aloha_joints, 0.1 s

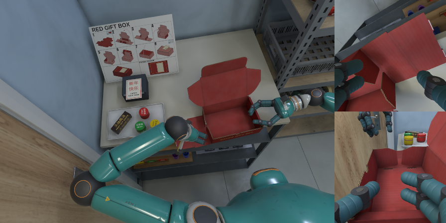R joints 63 65 -59 103 155 -46 1, 429 -44 88, -11 97 -23, 99 12 0, 26, tips 0 -22 145, 12 21 147, -12 20 146. L joints 76 92 -49 138 95 -72 -53, 372 221 110, 26 -22 -94, 51 86 -6, 66, tips 0 42 145, 12 -41 146, -12 -41 147. Torso joints 462. Base. Camera 42 249 929, 48 7 -87, -8 -99 -12
[1.322, 1.613, -0.849, 2.414, 1.653, -1.257, -0.920, 0.52, 0.000, 0.042, 0.145, 0.012, -0.041, 0.146, -0.012, -0.041, 0.147, 1.102, 1.135, -1.035, 1.795, 2.714, -0.797, 0.016, 0.20, 0.000, -0.022, 0.145, 0.012, 0.021, 0.147, -0.012, 0.020, 0.146, 0.462, 0.000, 0.000, 0.000]

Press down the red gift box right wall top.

[1.223, 1.749, -0.858, 2.482, 1.585, -1.123, -1.296, 0.53, 0.000, 0.043, 0.145, 0.012, -0.042, 0.147, -0.012, -0.041, 0.147, 1.067, 1.107, -1.017, 1.771, 2.676, -0.812, 0.026, 0.21, 0.000, -0.022, 0.145, 0.012, 0.021, 0.146, -0.012, 0.021, 0.146, 0.461, 0.000, 0.000, 0.000]
